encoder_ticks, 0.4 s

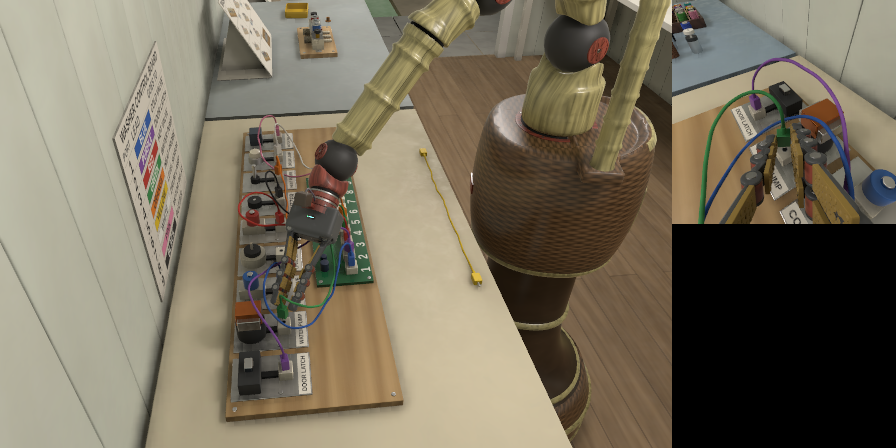R joints -34 11 85 42 99 33 53, 559 542 81, 21 79 -58, 97 -26 0, 16. Torso joints 285. Base. Camera 358 1230 807, 12 -78 -62, -99 -15 -1
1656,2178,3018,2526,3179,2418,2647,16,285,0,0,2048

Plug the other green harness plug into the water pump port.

1656,2192,3023,2513,3190,2418,2634,0,285,0,0,2048
